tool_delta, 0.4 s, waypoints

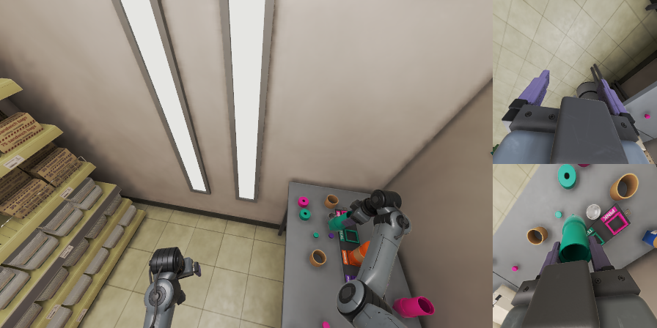R 452 761 357, -15 98 14, 70 0 71, 52. L -231 789 142, 0 100 0, 97 0 25, 94. Base. Head -15 48. Camera 1798, 0 75 67, 100 0 0

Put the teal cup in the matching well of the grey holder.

R475535515513498433495 L500500500 B501499500
